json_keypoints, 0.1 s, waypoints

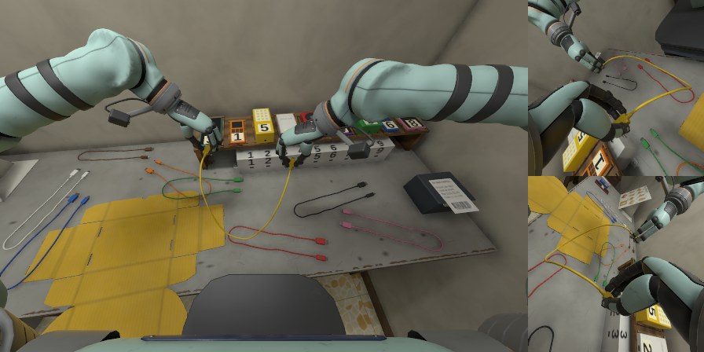R 390 -63 226, 1 0 -100, 25 97 0, 8, tips 13 27 105, 20 48 106, 6 47 105. L 422 136 237, 1 0 -100, 11 99 0, 11, tips 11 -26 104, 21 -50 105, 6 -50 105. Base. Head 0 48. Camera 122 1 538, 59 0 -81, 0 -100 0
{"right": {"points": [389.3, -62.5, 346.4, 386.5, -76.2, 226.4, 393.5, -49.3, 226.4], "thumb": [13.0, 27.1, 104.6], "index": [19.7, 47.5, 105.6], "middle": [6.0, 47.4, 105.1]}, "left": {"points": [421.0, 136.1, 356.7, 423.5, 151.9, 236.7, 420.1, 120.7, 236.7], "thumb": [11.4, -26.0, 104.0], "index": [20.7, -49.5, 104.8], "middle": [6.2, -50.4, 105.2]}, "base": [0.0, 0.0, 0.000], "head": [-0.001, 0.839]}

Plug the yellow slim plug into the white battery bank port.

{"right": {"points": [394.1, -85.3, 358.8, 393.1, -95.5, 238.8, 396.5, -75.7, 238.8], "thumb": [14.7, 43.7, 98.9], "index": [18.0, 38.7, 102.4], "middle": [4.6, 40.5, 101.8]}, "left": {"points": [416.6, 136.9, 364.0, 417.4, 147.0, 244.0, 416.5, 126.7, 244.0], "thumb": [13.1, -46.1, 96.2], "index": [18.9, -41.6, 101.9], "middle": [5.0, -40.3, 100.7]}, "base": [0.6, 0.2, 0.000], "head": [0.000, 0.831]}
